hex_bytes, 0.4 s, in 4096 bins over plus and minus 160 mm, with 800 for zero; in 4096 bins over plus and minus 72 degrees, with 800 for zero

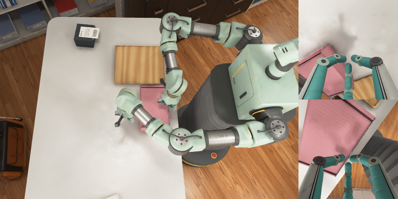R 187 1121 410, 0 100 0, 100 0 3, 14, tips 0 -18 143, 12 7 142, -11 7 142. L -28 1120 338, 0 100 0, -100 0 -4, 14, tips 0 17 144, 12 -7 143, -13 -7 143. Base. Camera 2100, 7 93 36, 100 -8 0

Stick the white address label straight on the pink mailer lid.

8007FC8057FF801800C668007BA83288084084577F84C846803802805802800800C5A80084781D8607C582A7AC7CC82A9645E1801
